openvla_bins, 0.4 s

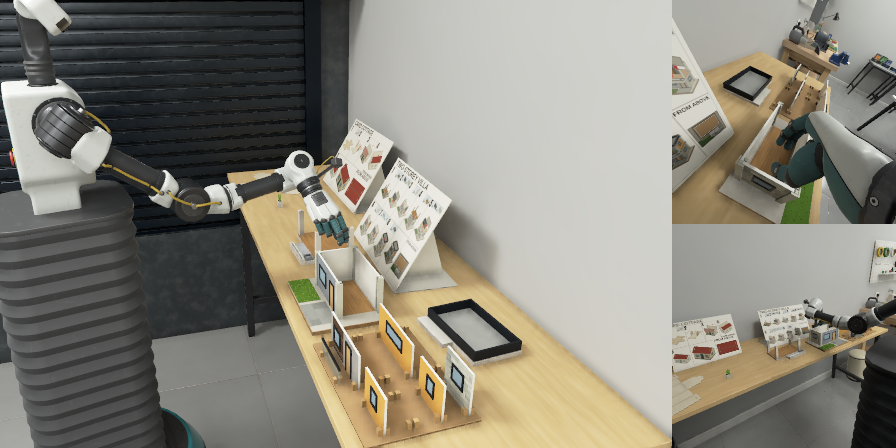R 9 37 1552, 30 86 41, 37 29 -88, 26, tips 15 26 124, 24 67 125, 6 68 125, -10 41 63, -21 39 57. Base. Camera 788, 0 -92 -38

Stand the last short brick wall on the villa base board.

141 129 67 104 86 127 69 128 128 128 128 128 128 128 128 128 128 128 129 128 128 128 128 128 128
